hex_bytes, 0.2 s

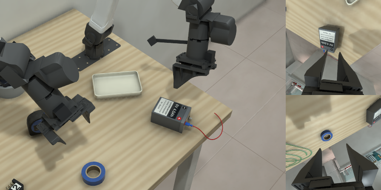R -124 791 630, 54 83 -17, 70 -33 63, 75. L 150 812 835, -1 93 -37, 50 33 80, 34. Camera 921, 4 72 69, 100 -6 0

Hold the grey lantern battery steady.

86AA1A8957957F87180007607F484A89A86E71E8BC
